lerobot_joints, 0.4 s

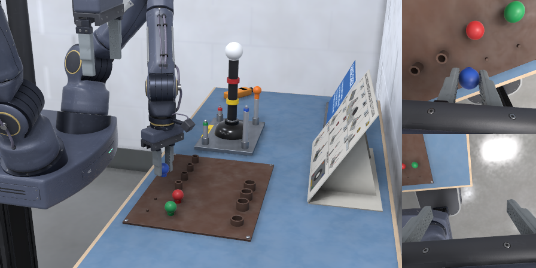R joints -6 2 -11 70 -20 105 -11, 366 -376 1228, 0 0 -100, 0 -100 0, 110. L joints -23 47 14 113 -43 41 42, 357 -10 843, 0 0 -100, -49 -87 0, 28. Torso joints 501. Base. Camera 774 -1291 1482, -22 90 -37, 97 24 1
{"right_j1.pos": -5.7, "right_j2.pos": 1.5, "right_j3.pos": -11.0, "right_j4.pos": 70.2, "right_j5.pos": -20.4, "right_j6.pos": 105.4, "right_j7.pos": -11.3, "right_grip.pos": 100, "left_j1.pos": -23.4, "left_j2.pos": 47.4, "left_j3.pos": 13.7, "left_j4.pos": 112.5, "left_j5.pos": -42.9, "left_j6.pos": 41.1, "left_j7.pos": 41.9, "left_grip.pos": 26, "t1.pos": 501.0, "forward.pos": 0.0, "left.pos": 0.0, "turn_left.pos": 0.0}

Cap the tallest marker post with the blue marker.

{"right_j1.pos": -5.7, "right_j2.pos": 1.6, "right_j3.pos": -11.0, "right_j4.pos": 70.1, "right_j5.pos": -20.4, "right_j6.pos": 105.5, "right_j7.pos": -11.3, "right_grip.pos": 100, "left_j1.pos": -10.1, "left_j2.pos": 37.4, "left_j3.pos": 15.7, "left_j4.pos": 114.1, "left_j5.pos": -40.6, "left_j6.pos": 45.7, "left_j7.pos": 28.5, "left_grip.pos": 17, "t1.pos": 500.4, "forward.pos": -0.1, "left.pos": -0.1, "turn_left.pos": 0.0}
